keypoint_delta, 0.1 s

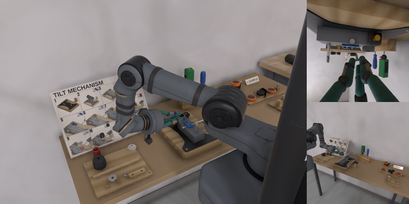R 77 651 928, 72 34 61, -64 67 37, 13. Base. Camera 772, -3 52 85, 100 5 0

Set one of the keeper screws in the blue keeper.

R531525516502486503508470508
